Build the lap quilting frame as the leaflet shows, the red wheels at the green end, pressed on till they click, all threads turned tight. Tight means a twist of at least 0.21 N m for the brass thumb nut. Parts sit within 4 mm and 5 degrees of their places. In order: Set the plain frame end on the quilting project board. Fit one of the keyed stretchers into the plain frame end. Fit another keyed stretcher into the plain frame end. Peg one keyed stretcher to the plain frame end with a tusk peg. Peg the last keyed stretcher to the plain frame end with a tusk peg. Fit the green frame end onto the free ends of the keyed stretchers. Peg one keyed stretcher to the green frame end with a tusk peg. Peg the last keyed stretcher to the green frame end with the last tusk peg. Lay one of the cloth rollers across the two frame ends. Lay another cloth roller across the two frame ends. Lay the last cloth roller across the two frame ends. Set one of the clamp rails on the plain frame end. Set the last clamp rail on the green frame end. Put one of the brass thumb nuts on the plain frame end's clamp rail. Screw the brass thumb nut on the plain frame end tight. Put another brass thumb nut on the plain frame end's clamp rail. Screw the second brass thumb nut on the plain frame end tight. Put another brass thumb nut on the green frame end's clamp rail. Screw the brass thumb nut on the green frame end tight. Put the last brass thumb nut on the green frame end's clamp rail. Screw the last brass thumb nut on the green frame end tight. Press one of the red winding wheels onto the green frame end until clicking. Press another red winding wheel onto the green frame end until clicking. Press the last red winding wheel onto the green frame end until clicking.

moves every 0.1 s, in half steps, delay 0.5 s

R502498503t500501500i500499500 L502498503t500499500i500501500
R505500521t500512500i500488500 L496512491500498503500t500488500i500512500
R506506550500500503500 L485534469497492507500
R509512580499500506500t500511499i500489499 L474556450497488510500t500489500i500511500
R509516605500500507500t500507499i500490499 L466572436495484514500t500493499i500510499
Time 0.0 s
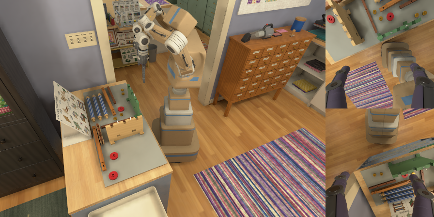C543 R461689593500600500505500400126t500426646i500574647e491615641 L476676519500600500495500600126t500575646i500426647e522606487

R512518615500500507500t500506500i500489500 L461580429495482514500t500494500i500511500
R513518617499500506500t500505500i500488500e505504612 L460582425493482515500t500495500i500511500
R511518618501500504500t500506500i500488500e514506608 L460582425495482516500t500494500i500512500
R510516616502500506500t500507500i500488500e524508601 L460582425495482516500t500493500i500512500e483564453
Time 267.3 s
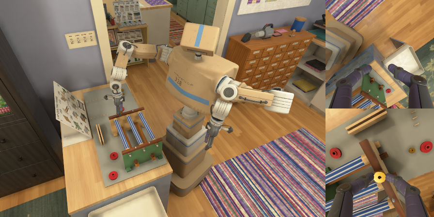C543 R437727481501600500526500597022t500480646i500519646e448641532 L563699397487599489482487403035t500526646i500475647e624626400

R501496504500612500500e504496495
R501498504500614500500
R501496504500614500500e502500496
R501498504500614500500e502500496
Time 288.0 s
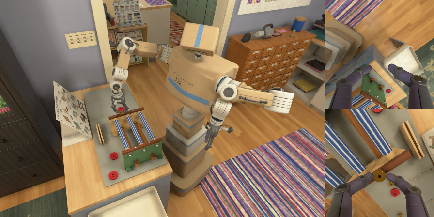C543 R437728481500600500403500523025t500478646i500520647e451635531 L563699397487599489482487403035t500526646i500475647e624626400

R501498502500506500500
R501498502500544500500t500517494
R502496503500586500500i500477490
R501496502500608500500
R501498502500612500500
R501498502498612501500
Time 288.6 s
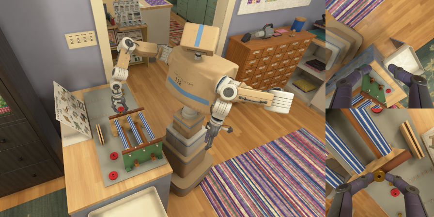C543 R437728481500600500403500523021t500480645i500517646e451635531 L563699397487599489482487403035t500526646i500475647e624626400

R500498503498612501500e496512501
R500498503500614500500
R500496503500612500500e503502493
R500498503500614500500e504496495
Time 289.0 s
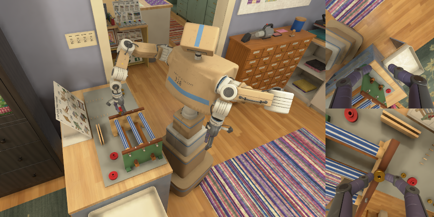C543 R437728481500600501434500575021t500480646i500518646e449638531 L563699397487599489482487403035t500526646i500475647e624626400

R500498503500612500500
R500496503500614500500e502502496
R498498504500614500500
R498498504501610502500e504498495
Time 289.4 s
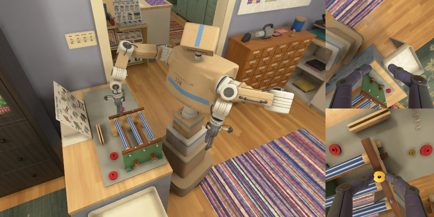C543 R437728481500600500520500598021t500480646i500518647e448641532 L563699397487599489482487403035t500526646i500475647e624626400

R499498506500610500500
R499498506500596500500e504494495
R499498506500578500500
R501496504500568500500
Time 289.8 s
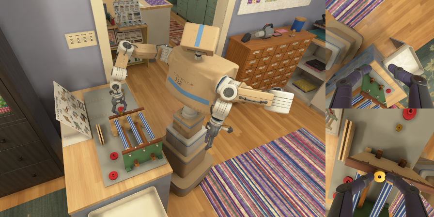C543 R437728481500600500585500553021t500481646i500518647e448641532 L563699397487599489482487403035t500526646i500475647e624626400

R501498504500566500500e504500492
R501498504500566500500
R501496504500566500500
R501498504500566500500e504498495
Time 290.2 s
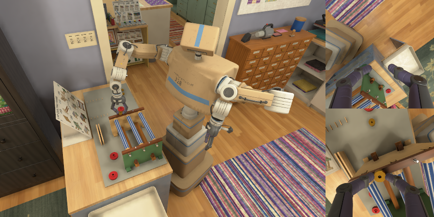C543 R437728481500600500600500493021t500481646i500518647e448641532 L563699397487599489482487403035t500526646i500475647e624626400

R501498504500562500500
R501496504500548500500
R501498504500534500500
R501498504500490500500
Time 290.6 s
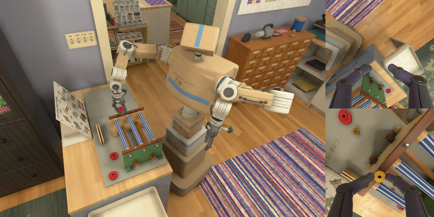C543 R437728481500600500585500447021t500481646i500518647e448641532 L563699397487599489482487403035t500526646i500475647e624626400

hold
hold
hold
hold
